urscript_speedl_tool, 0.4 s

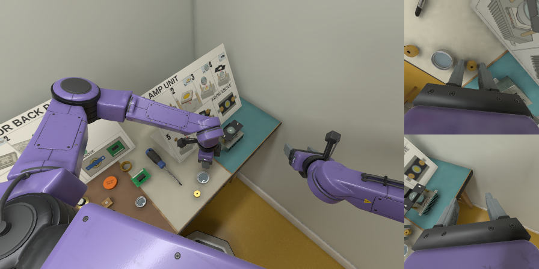R 318 531 298, 14 64 75, 98 0 -19, 62. L 18 649 315, 0 100 0, 20 0 98, 34. Base. Head 18 56. Camera 674, 0 83 56, 100 0 0

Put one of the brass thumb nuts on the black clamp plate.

speedl(in_tool([0.000, 0.000, 0.000, 0.00, 0.00, 0.00]), a=5) # right
rq_move(87) # right
speedl(in_tool([0.000, 0.000, 0.006, 0.00, 0.00, 0.00]), a=5) # left
rq_move(162) # left
set_base([0.000, 0.000, 0.000])
set_head([0.00, 0.00])
